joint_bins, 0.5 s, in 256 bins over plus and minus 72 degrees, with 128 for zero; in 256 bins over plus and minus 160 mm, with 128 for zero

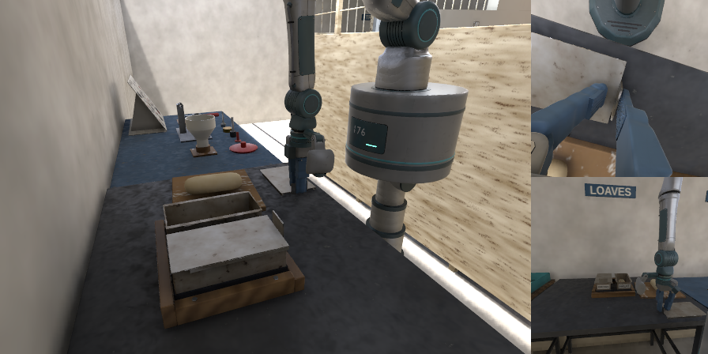R joints 1 55 129 0 -4 10, 405 -8 18, 0 0 -100, 19 98 0, 21. Torso joints 316. Base. Camera 909 666 414, -46 -80 -39, -86 51 -2

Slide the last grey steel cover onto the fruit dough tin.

128 128 128 127 128 129 0 128 128 128 128
